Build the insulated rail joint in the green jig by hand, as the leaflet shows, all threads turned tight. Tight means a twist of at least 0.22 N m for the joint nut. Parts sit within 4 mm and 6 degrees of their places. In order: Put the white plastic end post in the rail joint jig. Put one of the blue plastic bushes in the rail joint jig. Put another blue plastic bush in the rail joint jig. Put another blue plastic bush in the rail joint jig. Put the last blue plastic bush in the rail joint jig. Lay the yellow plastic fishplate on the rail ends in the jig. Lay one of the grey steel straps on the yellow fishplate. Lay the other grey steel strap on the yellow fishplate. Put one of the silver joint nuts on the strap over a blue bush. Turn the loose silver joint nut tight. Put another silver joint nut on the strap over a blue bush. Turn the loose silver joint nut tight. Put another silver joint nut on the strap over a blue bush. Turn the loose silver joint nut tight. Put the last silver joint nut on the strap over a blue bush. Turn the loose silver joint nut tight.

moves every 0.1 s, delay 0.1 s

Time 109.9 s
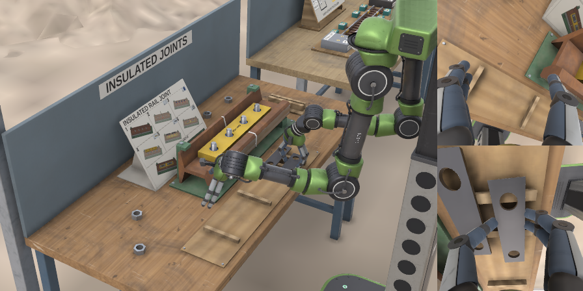C533 R575852768500600499587500451042t500471644i512530646m488530647e676792744 L493822684460588525509477597126t500575645i512426646m488427647e599792651

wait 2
R501492500
R501484500
R501478500
R501477499
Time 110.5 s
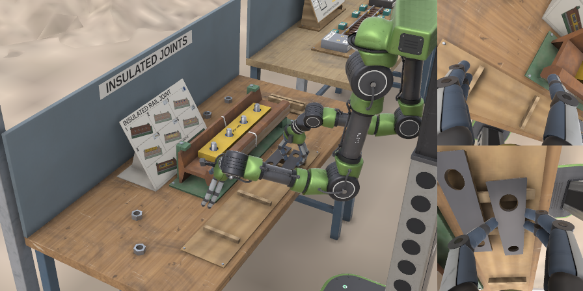C533 R575849768500600500587500451042t500471644i512530646m488530647e676792744 L493822684460588525509477597126t500575645i512426646m488427647e599792651

R501476499
R501478500
R501485500
hold
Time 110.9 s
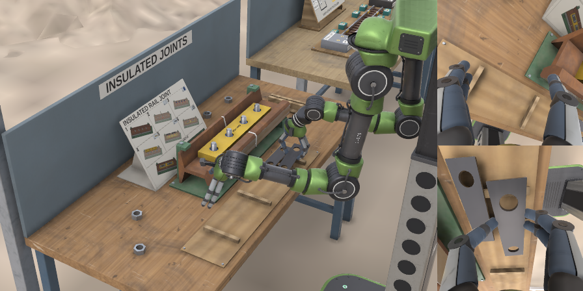C533 R575841768499600500587500451042t500471644i512530646m488530647e676792744 L493822684460588525509477597126t500575645i512426646m488427647e599792651

R501497500500500500500
hold
hold
R501497500499500500500t500536483i500469488m500468488
